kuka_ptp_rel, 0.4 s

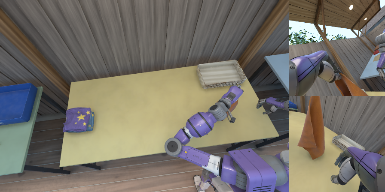R joints 60 79 -41 132 71 -53 36, 413 -206 953, -9 22 -97, 94 35 -1, 34, tips 15 23 124, 21 72 125, 4 74 125, -12 73 122. L joints 74 55 -44 135 44 -29 33, 477 22 1142, 49 -60 -63, -39 49 -78, 0, tips 16 -39 125, 21 -50 126, 4 -53 126, -12 -47 121. Torso joints 428. Base. Camera 78 571 1943, 49 -1 -87, -12 -99 -6

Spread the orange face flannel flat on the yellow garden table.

R: PTP_REL {A1 -1.21, A2 -2.55, A3 0.56, A4 -8.43, A5 14.95, A6 5.46, A7 -9.32}
R: GRIP(35.9)
R: SET_index({index_x 0.0, index_y 0.9, index_z 0.2})
L: PTP_REL {A1 1.40, A2 0.37, A3 -0.26, A4 -0.45, A5 2.09, A6 1.19, A7 -0.92}
